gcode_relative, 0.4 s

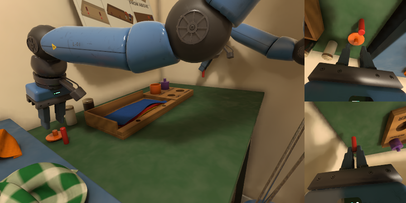R 498 -330 117, 52 -4 -85, 8 100 0, 13. L 667 377 60, 37 4 -93, -11 99 0, 30. Base. Camera 170 531 249, 59 -74 -33, -79 -61 -6

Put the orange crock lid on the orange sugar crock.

T1 G91 G1 X0.0 Y0.0 Z0.0 A0.0 B0.0 C0.0 S7.6
T2 G91 G1 X9.2 Y0.5 Z-23.3
